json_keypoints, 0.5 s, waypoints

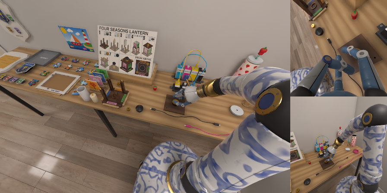R 423 108 118, 12 65 -75, 43 -71 -56, 27, tips 0 29 102, 15 9 146, -15 8 147. Base. Camera 12 171 630, 59 16 -79, 27 -96 0
{"arm": {"points": [408.8, 29.1, 207.3, 413.5, 124.3, 130.8, 433.3, 91.1, 104.9], "thumb": [0.0, 28.9, 102.2], "index": [15.1, 8.5, 146.5], "middle": [-15.4, 8.2, 146.5]}, "base": [0.0, 0.0, 0.000]}

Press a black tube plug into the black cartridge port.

{"arm": {"points": [381.3, 72.3, 158.9, 388.5, 173.5, 90.7, 388.3, 140.5, 57.7], "middle": [-15.0, 8.4, 145.9]}}
